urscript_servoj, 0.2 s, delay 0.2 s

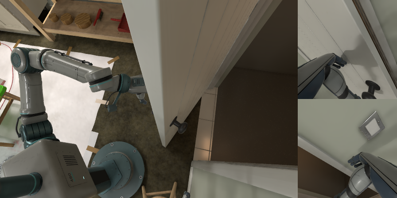R joints 144 97 84 134 40 90 -68, 473 -324 1238, 86 47 -18, 43 -87 -23, 93, tips 15 -10 122, 21 103 119, 4 105 123, -13 105 119, -28 101 98. L joints 137 46 70 109 77 51 -145, 559 19 1133, 27 -27 -92, -85 38 -36, 93, tips 15 10 122, 20 -102 120, 4 -105 123, -13 -106 119, -28 -102 98. Torso joints 720. Camera 460 -174 1701, 11 34 -93, 83 -55 -10
servoj([2.5147, 1.7013, 1.4640, 2.3385, 0.6961, 1.5756, -1.1917]) # right
rq_move(0) # right
set_thumb([0.015, -0.010, 0.122]) # right
set_index([0.021, 0.103, 0.119]) # right
set_middle([0.004, 0.105, 0.123]) # right
set_ring([-0.013, 0.105, 0.119]) # right
set_little([-0.028, 0.101, 0.098]) # right
servoj([2.3873, 0.7987, 1.2185, 1.8945, 1.3512, 0.8986, -2.5271]) # left
rq_move(0) # left
set_thumb([0.015, 0.010, 0.122]) # left
set_index([0.020, -0.102, 0.120]) # left
set_middle([0.004, -0.105, 0.123]) # left
set_ring([-0.013, -0.106, 0.119]) # left
set_little([-0.028, -0.102, 0.098]) # left
set_torso([0.720])

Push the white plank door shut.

servoj([2.5147, 1.7028, 1.4639, 2.3380, 0.6974, 1.5742, -1.1929]) # right
servoj([2.3354, 0.6533, 1.2298, 1.8073, 1.2785, 0.8233, -2.3961]) # left
set_index([0.022, -0.105, 0.119]) # left
